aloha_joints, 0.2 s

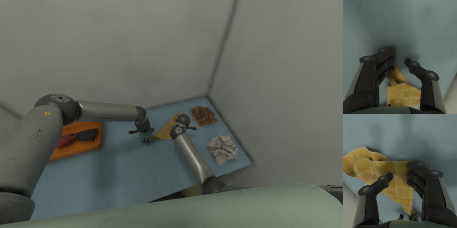R joints 10 -8 -20 85 50 -78 154, 553 -113 829, 26 0 -97, -96 8 -25, 30, tips 0 -25 145, 23 23 147, 0 23 147, -23 23 147. L joints 79 15 -124 80 -48 -18 -25, 562 107 823, 24 4 -97, 97 -2 24, 20, tips 0 20 145, 23 -18 147, 0 -18 147, -23 -18 147. Torso joints 870. Base. Head -7 52. Camera 130 -9 1590, 61 -7 -79, -12 -99 0
[1.384, 0.256, -2.172, 1.394, -0.845, -0.313, -0.431, 0.16, 0.000, 0.020, 0.145, 0.023, -0.018, 0.147, 0.000, -0.018, 0.147, -0.023, -0.018, 0.147, 0.174, -0.140, -0.347, 1.476, 0.878, -1.367, 2.689, 0.24, 0.000, -0.025, 0.145, 0.023, 0.023, 0.147, 0.000, 0.023, 0.147, -0.023, 0.023, 0.147, 0.870, 0.000, 0.000, 0.000, -0.119, 0.902]

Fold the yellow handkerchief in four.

[1.383, 0.255, -2.173, 1.392, -0.844, -0.314, -0.431, 0.16, 0.000, 0.019, 0.145, 0.023, -0.018, 0.147, 0.000, -0.018, 0.147, -0.023, -0.019, 0.147, 0.170, -0.146, -0.336, 1.472, 0.870, -1.357, 2.687, 0.24, 0.000, -0.025, 0.145, 0.023, 0.023, 0.147, 0.000, 0.023, 0.147, -0.023, 0.023, 0.147, 0.870, 0.000, 0.000, 0.000, -0.117, 0.901]
